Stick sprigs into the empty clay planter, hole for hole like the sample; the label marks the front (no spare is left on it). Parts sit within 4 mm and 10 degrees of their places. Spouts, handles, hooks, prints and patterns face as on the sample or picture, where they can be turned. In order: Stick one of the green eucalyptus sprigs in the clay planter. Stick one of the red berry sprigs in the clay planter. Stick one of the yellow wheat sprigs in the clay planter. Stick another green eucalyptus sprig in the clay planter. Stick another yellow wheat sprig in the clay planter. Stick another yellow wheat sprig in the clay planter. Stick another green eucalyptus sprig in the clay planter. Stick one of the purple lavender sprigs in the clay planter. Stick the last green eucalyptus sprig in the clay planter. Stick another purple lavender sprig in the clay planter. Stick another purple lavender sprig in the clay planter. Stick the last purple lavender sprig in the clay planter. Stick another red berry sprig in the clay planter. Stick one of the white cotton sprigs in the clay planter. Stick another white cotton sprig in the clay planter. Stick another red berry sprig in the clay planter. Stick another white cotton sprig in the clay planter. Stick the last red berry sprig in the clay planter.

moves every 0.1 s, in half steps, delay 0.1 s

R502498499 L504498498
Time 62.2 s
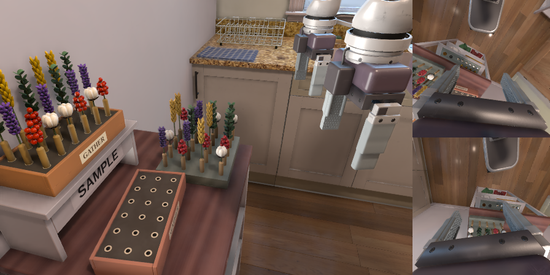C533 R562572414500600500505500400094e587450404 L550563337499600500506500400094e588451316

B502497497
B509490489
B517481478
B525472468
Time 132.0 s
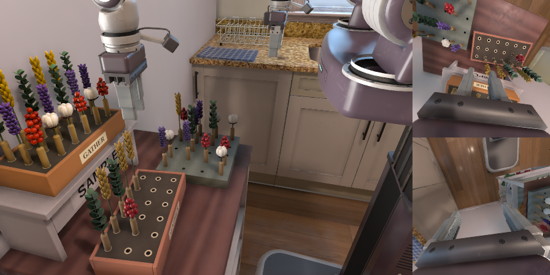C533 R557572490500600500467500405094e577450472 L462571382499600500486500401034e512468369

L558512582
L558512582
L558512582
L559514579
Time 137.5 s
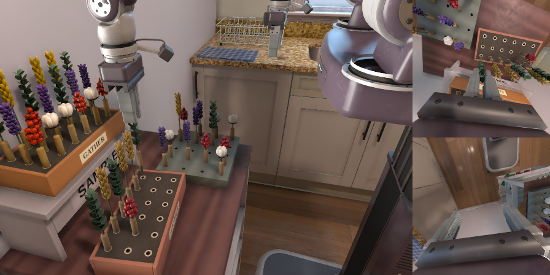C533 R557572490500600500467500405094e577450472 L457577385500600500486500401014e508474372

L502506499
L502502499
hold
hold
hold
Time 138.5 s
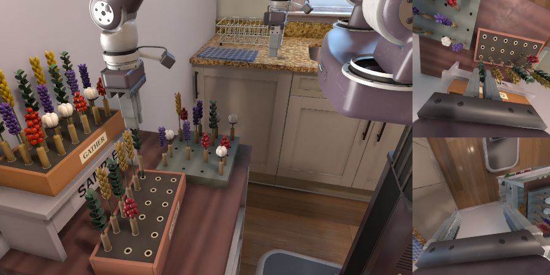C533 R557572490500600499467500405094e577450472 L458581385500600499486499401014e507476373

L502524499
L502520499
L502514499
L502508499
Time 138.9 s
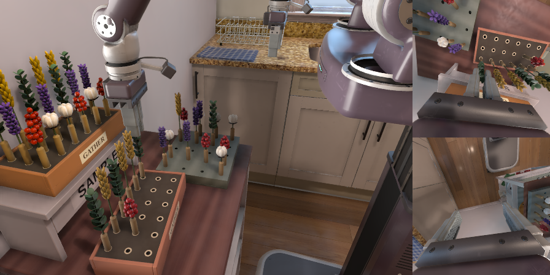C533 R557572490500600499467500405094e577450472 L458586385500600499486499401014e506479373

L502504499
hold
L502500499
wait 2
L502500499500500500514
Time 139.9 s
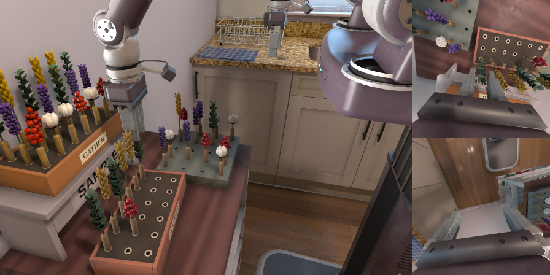C533 R557572490500600499467500405094e577450472 L458587385500600499486499401028e505480373

hold
hold
hold
hold
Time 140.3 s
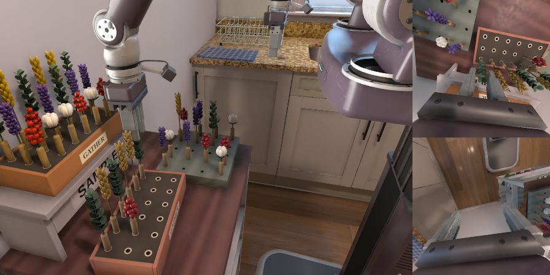C533 R557572490500600500467500405094e577450472 L458587385500600499486499401028e505480373

hold
hold
hold
hold
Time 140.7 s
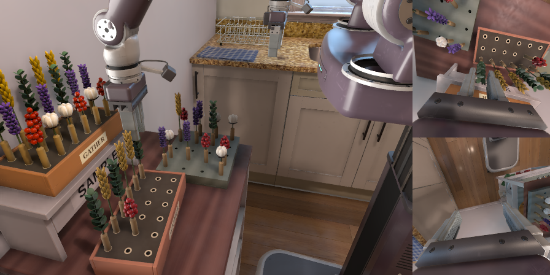C533 R557572490500600499467500405094e577450472 L458587385500600499486499401028e505480373

hold
hold
hold
hold
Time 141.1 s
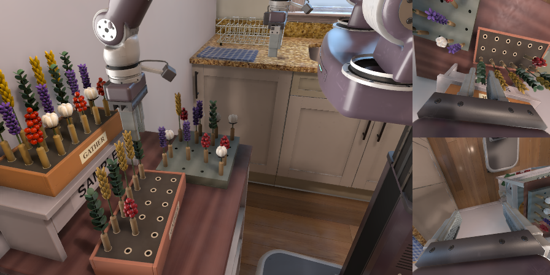C533 R557572490500600499467500405094e577450472 L458587385500600499486499401028e505480373

hold
hold
L502478499
L504456500
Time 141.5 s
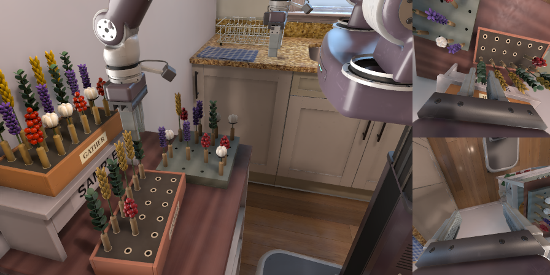C533 R557572490500600499467500405094e577450472 L458587385500600499486499401028e505480373

L522442506
L543444516500500500504
L566472533
L582508551
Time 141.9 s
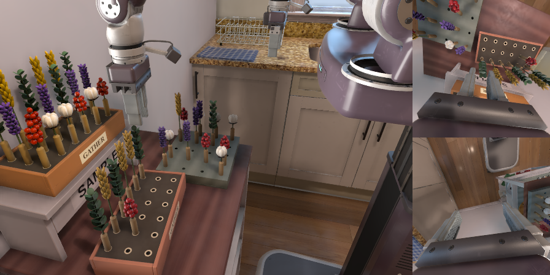C533 R557572490500600500467500405094e577450472 L462576386499600500486499401032e511471373

L583524564
L575528571
L560530568
L544534560
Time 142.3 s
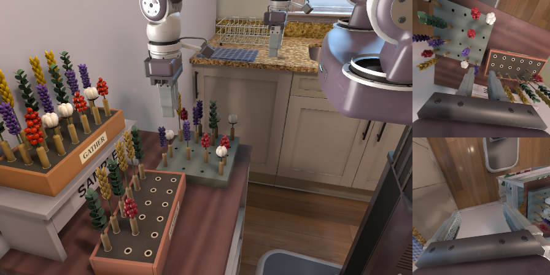C533 R557572490500600499467500405094e577450472 L478580400499600499486499401032e518468382

L528532539
L512526518
L505520504
L503512501
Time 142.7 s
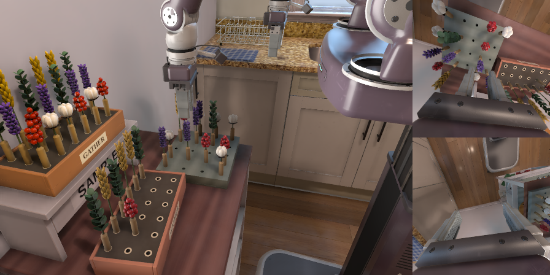C533 R557572491500600499467500405094e577450472 L485587409500600499486499401032e518473389

L504506498
hold
hold
L502500499
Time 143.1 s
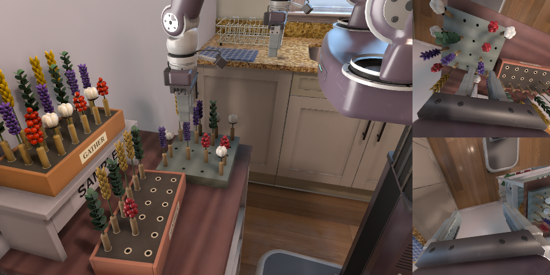C533 R557572491500600499467500405094e577450472 L485589409500600500486500401032e518473389

hold
hold
hold
L501516497
L499532498
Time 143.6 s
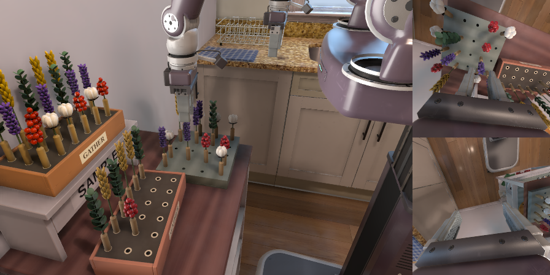C533 R557572491500600499467500405094e577450472 L485589409500600500486500401032e518474389

L499536498
L500530500
L502518499
L502506499
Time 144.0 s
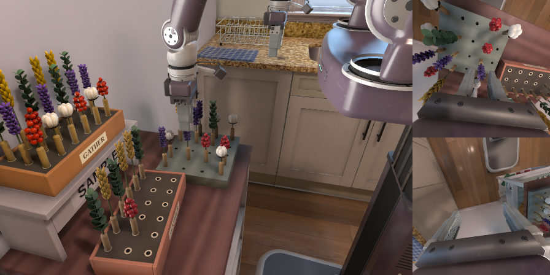C533 R557572491500600499467500405094e577450472 L485596409500600499486499401032e515479391

hold
hold
L501498497500500500480
hold
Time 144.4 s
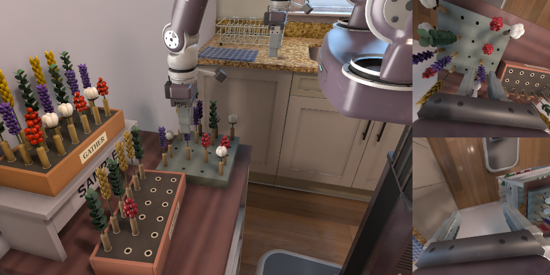C533 R557572490500600499467500405094e577450472 L485597409500600500486500401032e515480391

hold
hold
hold
hold
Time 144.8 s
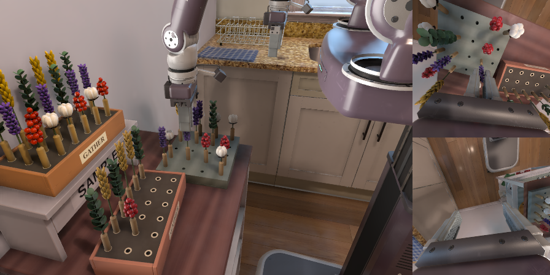C533 R557572491500600499467500405094e577450472 L484597409500600500486500401013e515480391

L502488499
L502474499
L502456499
L501444493
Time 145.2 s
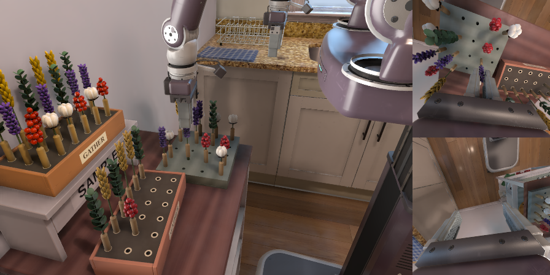C533 R557572491500600499467500405094e577450472 L484594409500600500486500401013e516478391

L491446466
L480460438
L469474419
L466486409500500500500
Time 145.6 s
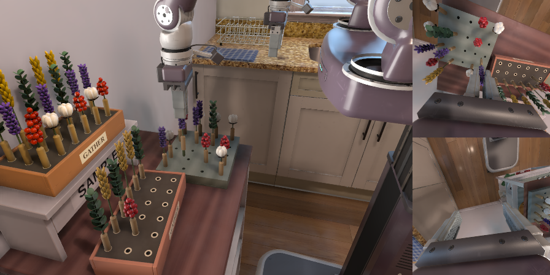C533 R557572491500600499467499405094e577450472 L481584401500600500486500401013e518470384

L465492407
L467494406500500500500
L468496408
L465498407
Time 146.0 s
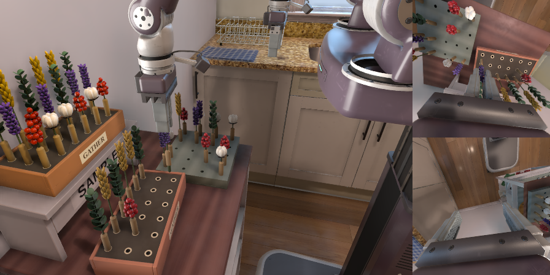C533 R557572490500600499467500405094e577450472 L474582381500600501486501401013e514469372

L465500407
L466502409
L472504420
L477506433
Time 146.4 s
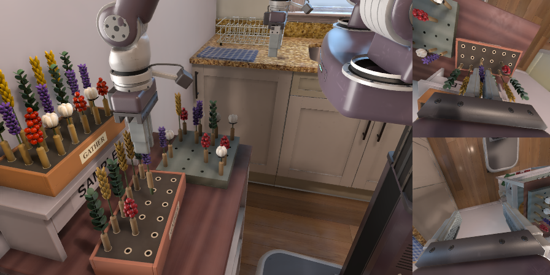C533 R557572490500600499467500405094e577450472 L466582361500600501486501401013e511471361

L484506454
L492508473
L498508488
L500508496
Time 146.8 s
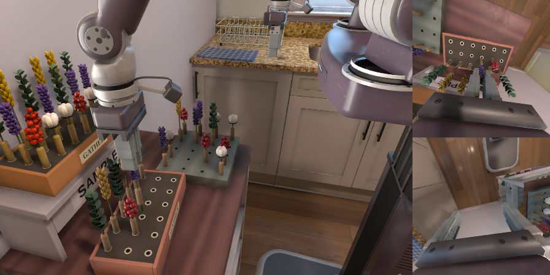C533 R557572490500600500467500405094e577450472 L463584352500600500486500401013e508473354

L502506499
hold
L503500501
hold
hold
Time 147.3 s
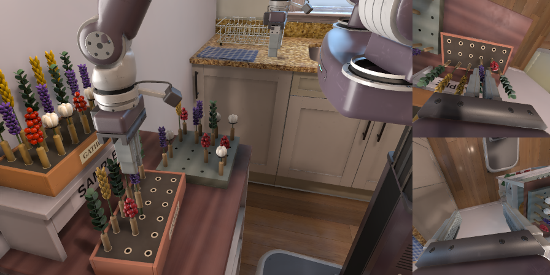C533 R557572490500600500467500405094e577450472 L463585352500600500486500401013e508475354

hold
hold
hold
L503498501
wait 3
L502500499
L502504499
L502510499
L502514499
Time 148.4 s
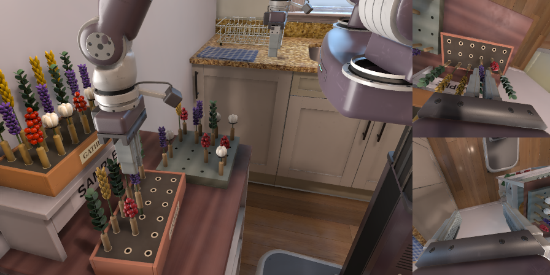C533 R557572490500600500467500405094e577450472 L463586353500600500486500401013e507476354

L502520499
L503522501
L503520501
L502516499
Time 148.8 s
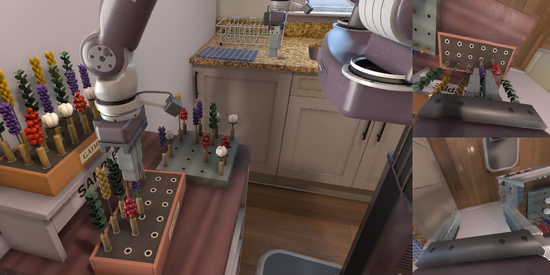C533 R557572490500600500467500405094e577450472 L463590353500600500486500401013e506478354

L502508499
L502504499
hold
hold
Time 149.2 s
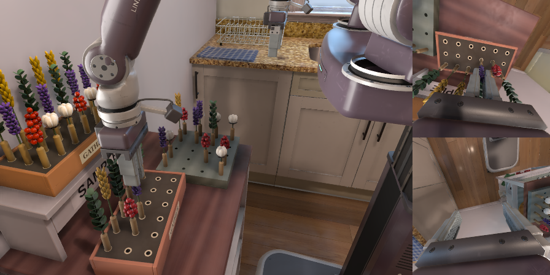C533 R557572490500600500467500405094e577450472 L462593352500600500486500401013e505480354

L503498501500500500518
hold
hold
hold
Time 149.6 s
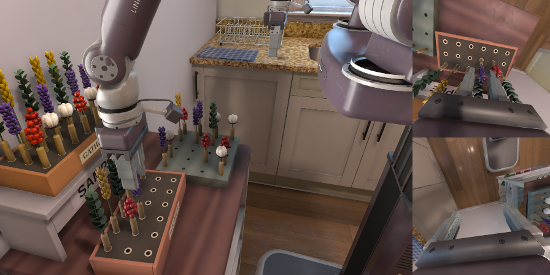C533 R557572490500600500467500405094e577450472 L463593353500600500486500401031e505480354

hold
hold
hold
L503480501
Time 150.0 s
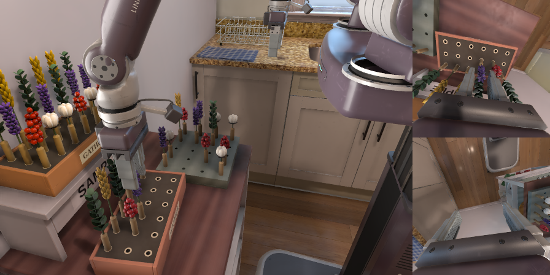C533 R557572490500600500467500405094e577450472 L463593353500600500486500401031e505480354

L506458503
L516436516
L528430535500500500503
L545450558
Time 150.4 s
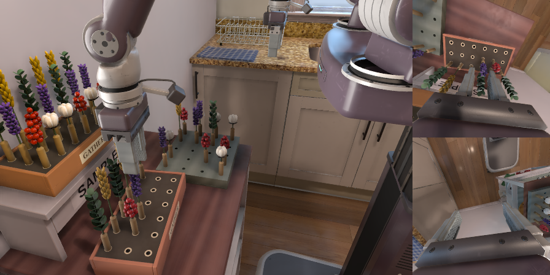C533 R557572490500600500467500405094e577450472 L465583355500600500486500401031e508474355

L558478578
L561494587
L559496588
Re502500499 L558496589e521480552
